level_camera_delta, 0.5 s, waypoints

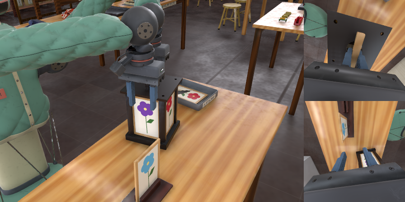R -34 378 615, 0 100 -1, -92 0 39, 51. L -9 413 840, 0 100 1, 92 0 -39, 16. Camera 657, -1 52 86, 100 2 0

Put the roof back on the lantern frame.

R500500499500501500500 L500510500500500500534
